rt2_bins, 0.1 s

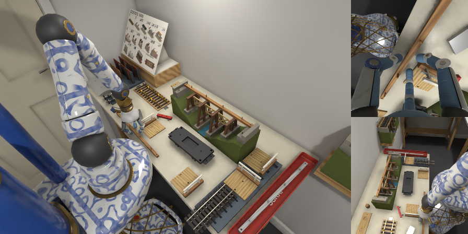R 314 198 25, 2 0 -100, 98 -18 2, 34, tips 0 -25 146, 21 12 147, -22 13 147. Base. Camera -23 -452 778, 49 51 -71, 64 -76 -10

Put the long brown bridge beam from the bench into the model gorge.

0 128 128 126 128 128 128 195 128 128 128 128 128 128 128 128 128 128 128 128
